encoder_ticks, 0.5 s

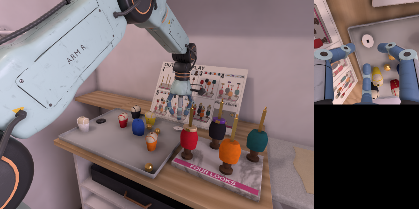R joints 25 42 70 3 63 -146, 555 -255 85, 0 0 -100, -50 87 0, 51, tips 0 -34 147, 29 16 147, -28 17 146. Torso joints 304. Base. Camera -143 -244 385, 93 11 -36, 13 -99 3
2329,2530,2842,2080,2763,387,51,0,-34,147,29,16,147,-28,17,146,304,0,0,2048

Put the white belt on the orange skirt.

2325,2584,2867,2077,2683,389,51,0,-34,147,28,17,147,-29,17,146,303,0,0,2048
